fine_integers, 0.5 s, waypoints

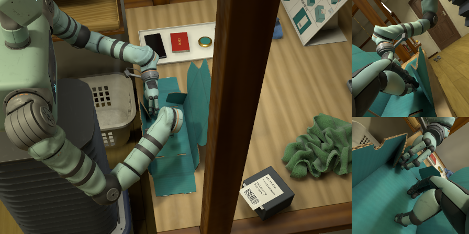R 434 -34 815, 10 0 -100, 15 99 1, 48, tips 13 9 105, 18 70 106, 3 70 105. L 371 39 827, -9 -49 -87, -20 86 -46, 0, tips 9 -38 104, 18 -39 104, 2 -46 106. Base. Camera 309 -953 2082, 9 60 -79, 99 -17 -1
43355,-3379,81536,2324,30372,55,4810,1337,892,10455,1765,6969,10554,318,6955,10496,37139,3896,82695,2577,-28986,7396,0,850,-3840,10368,1829,-3873,10417,246,-4629,10611,0,0,0

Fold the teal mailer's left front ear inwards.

43409,-3419,80590,2306,30353,86,4721,1372,1102,10466,1847,7249,10597,320,6972,10499,39124,7392,83041,2237,-29923,8379,5,837,-3892,10364,1896,-3880,10381,272,-4400,10536,-11,3,-1
